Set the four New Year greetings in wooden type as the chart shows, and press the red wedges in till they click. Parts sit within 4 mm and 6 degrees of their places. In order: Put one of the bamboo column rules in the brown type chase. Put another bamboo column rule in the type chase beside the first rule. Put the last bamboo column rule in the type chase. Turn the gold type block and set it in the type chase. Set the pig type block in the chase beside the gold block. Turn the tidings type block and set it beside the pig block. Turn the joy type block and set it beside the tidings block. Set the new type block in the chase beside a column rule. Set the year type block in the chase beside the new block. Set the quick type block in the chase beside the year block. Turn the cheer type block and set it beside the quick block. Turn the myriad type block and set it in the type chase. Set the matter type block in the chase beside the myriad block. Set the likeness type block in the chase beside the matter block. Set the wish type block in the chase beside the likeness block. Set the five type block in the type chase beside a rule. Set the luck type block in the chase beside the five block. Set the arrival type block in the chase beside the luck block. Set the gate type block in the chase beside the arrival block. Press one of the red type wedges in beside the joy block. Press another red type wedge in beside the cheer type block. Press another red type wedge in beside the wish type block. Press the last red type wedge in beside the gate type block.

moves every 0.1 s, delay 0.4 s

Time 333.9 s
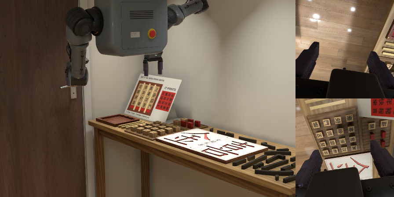C511 R507597912500600500578500562094e572497899 L398606890500600500578500563094e414582806

hold
R500497500 L500497500
R500490500e500491500 L500490500e500491500
R500482500e500482500 L500482500e500482500
R500477501e500478500 L500477501e500478500
R500478500e501479500 L500478500e500479501
R500481500e500480500 L500480500e500480500
R500487500e498482501 L500487500e500483499
Le500491499
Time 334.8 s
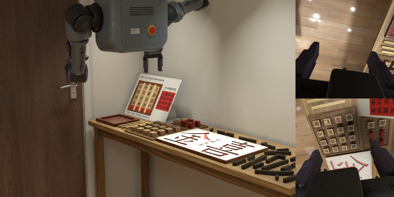C511 R507591912500600500578500562094e572493899 L398600890500600500578500563094e414578807

L500500499
hold
hold
R500499500
hold
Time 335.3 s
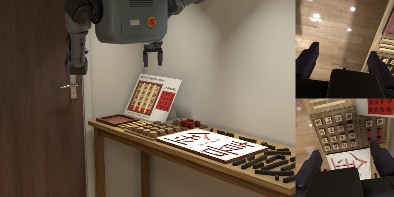C511 R507584912500600500578500562094e572483899 L398593890500600500578500563094e414568806

L500502498
L499507494500499500500
L497515489500497500500
L497521483500496501500
L497526477500495501500
L498530471500494501500e505519469
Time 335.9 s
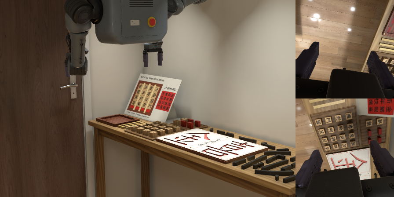C511 R507584912500600500578500562094e572483899 L398594890500600500578500563094e414569806

L499533466500494502500e507520463
L501536460500494502500
L504536455499493501500
L507535451499493501500
L510533448500494502500e510512444
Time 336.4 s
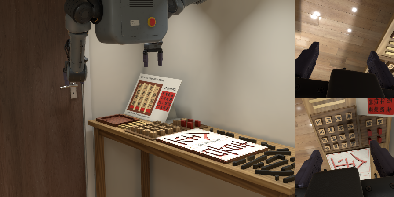C511 R507584912500600500578500562094e572483899 L396606879499600500572501569094e415577794

L513529445500495502500e513508441
L517525444500496501500
L520520445500496500500
L522515447499497499500
L523510450500497499500e511491449
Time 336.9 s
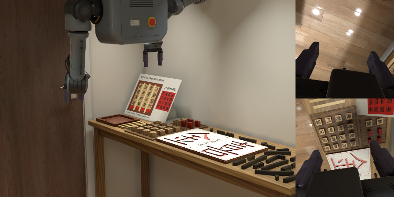C511 R507584912500600500578500562094e572483899 L399625854495600499563504577094e419586766

L524506454500498499500e511488451
L524502458500499498500
L522499464500499498500
L519498469500499498500
L516497475500499498500
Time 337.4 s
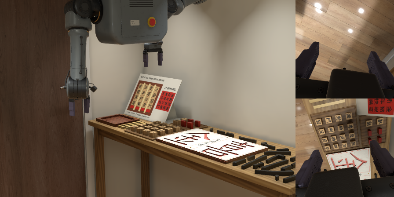C511 R507584912500600500578500562094e572483899 L410635826495600499558504581094e425584734

L514497481500500498500e507489481
L510497487500500498500e507492487
L506498494e503496493
Le501499498
L500500500
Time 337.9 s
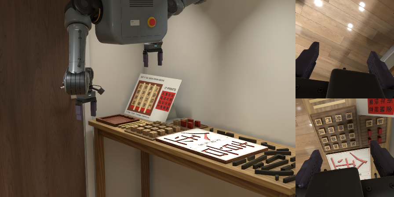C511 R507584912500600500578500562094e572483899 L423635804498600500556501583094e426576714

hold
hold
hold
B500500497
B501501491
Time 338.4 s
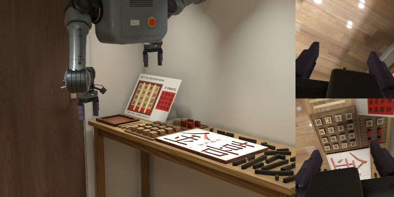C511 R507584912500600500578500562094e572483899 L426634801500600500556500583094e428574711

B502502485
B503502479
B504503473
B504504467
B505504462
B505504458
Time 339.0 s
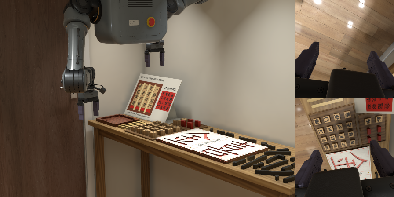C511 R511584911500600500580500560094e574483896 L425634803500600500559500581094e426574712

B506505453
B507506447
B508506443
B508506439
B508506435
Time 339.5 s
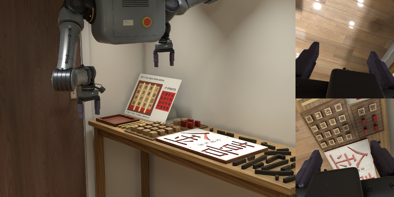C511 R525584906500600500588500548094e585483884 L425634811500600500570500572094e413574721

B509507431
B510508428
B510508426
B510507423
B510508421
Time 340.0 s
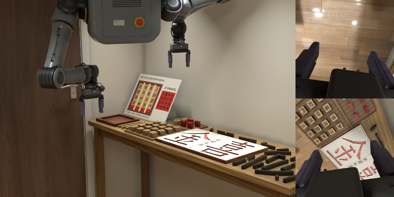C511 R546584894500600500597500526094e599483859 L427634825500600500585500553094e395574739

B511508419
B511508418
B511508418
B511508418
B511509417
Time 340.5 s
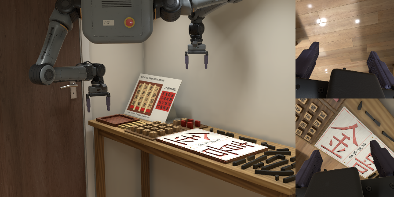C511 R569584872500600500600500496094e609483823 L434634841500600500597500526094e378574768

B511509417
B511508418
B510508420
B510508421
B510508423
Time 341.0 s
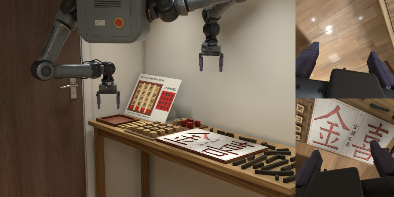C511 R584584842500600500593500464094e606483783 L447634856500600500600500494094e370574804

B510507426
B509507429
B509507432
B509507436
B508506440
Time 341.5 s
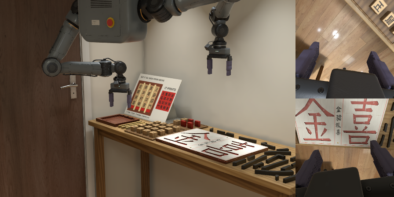C511 R589584810500600500578500438094e592483747 L463634865500600500593500464094e374574839

B507505445
B506505449
B506505453
B506505459
B505504464
